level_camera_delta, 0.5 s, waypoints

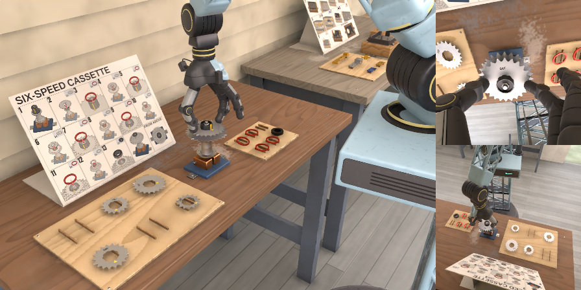R -30 550 1102, 4 100 -5, 76 1 65, 65, tips 0 -48 176, 30 96 175, 0 40 178, -30 96 175. Camera 693, 0 50 87, 100 0 0

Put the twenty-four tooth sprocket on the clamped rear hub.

R500507500500500500486t500507499i500500500m500489498r500500500
